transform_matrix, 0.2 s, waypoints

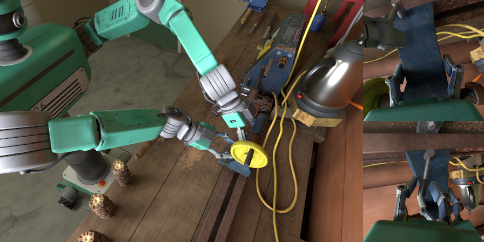R 706 82 977, 88 19 -44, -4 94 34, 30. L 760 120 1015, 67 -8 -74, 10 99 -1, 83. Camera 686 -279 1527, -24 57 -78, 92 39 1
right matrix: -0.478 -0.038 0.878 0.706 0.283 0.939 0.195 0.082 -0.832 0.341 -0.438 0.977; gripper: 0.030
left matrix: -0.739 0.102 0.665 0.760 0.069 0.995 -0.077 0.120 -0.670 -0.011 -0.742 1.015; gripper: 0.083

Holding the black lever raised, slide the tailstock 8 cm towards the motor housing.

right matrix: -0.478 -0.038 0.878 0.706 0.282 0.939 0.194 0.083 -0.832 0.341 -0.438 0.977; gripper: 0.037
left matrix: -0.737 0.097 0.669 0.760 0.074 0.995 -0.062 0.124 -0.671 0.004 -0.741 1.015; gripper: 0.097
